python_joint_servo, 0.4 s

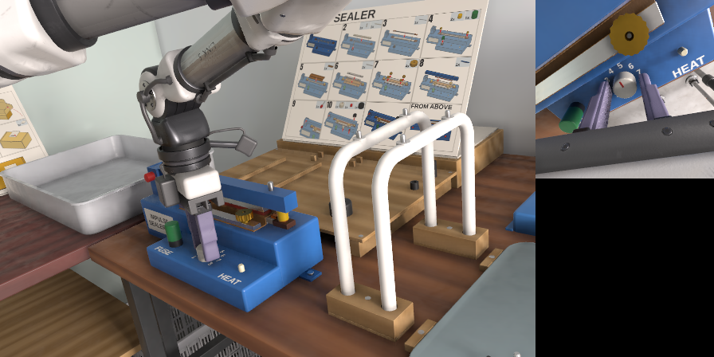R joints 63 99 -111 142 -101 70 105, 527 19 20, 0 0 -100, -44 -90 0, 35. Torso joints 661. Base. Camera 113 -473 328, 71 62 -33, 60 -78 -15
arm.servo_j([1.103, 1.736, -1.936, 2.481, -1.758, 1.219, 1.839])
arm.gripper.move(0.035)
torso.move(0.661)
base.move(0.000, 0.000, 0.000)

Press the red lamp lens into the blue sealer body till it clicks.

arm.servo_j([1.130, 1.794, -1.814, 2.498, -1.626, 1.248, 1.807])
